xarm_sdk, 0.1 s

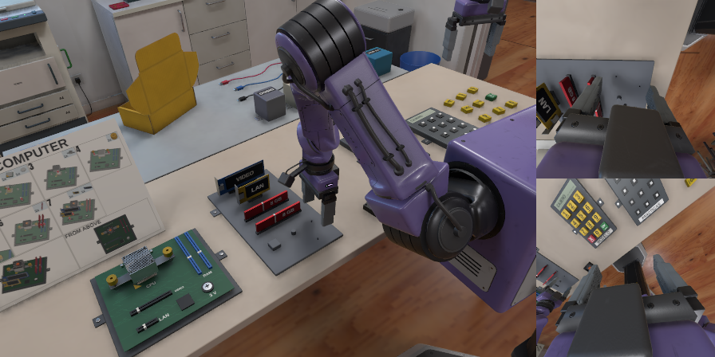R 420 -230 319, 0 0 -100, -39 -92 0, 94. L 385 227 61, 1 1 -100, -100 7 0, 80. Base. Camera -204 612 718, 72 -32 -62, -46 -88 -8
right.set_servo_cartesian([420.5, -230.0, 319.4, 179.8, -0.2, -22.9])
right.set_gripper_position(850)
left.set_servo_cartesian([384.7, 227.3, 61.3, -179.7, 0.6, -94.0])
left.set_gripper_position(725)
base.move(0.0, 0.0, 0.0)

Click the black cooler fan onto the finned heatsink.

right.set_servo_cartesian([420.5, -230.0, 319.4, 179.9, -0.1, -22.9])
left.set_servo_cartesian([375.1, 157.8, 50.2, -179.7, -0.1, -88.5])
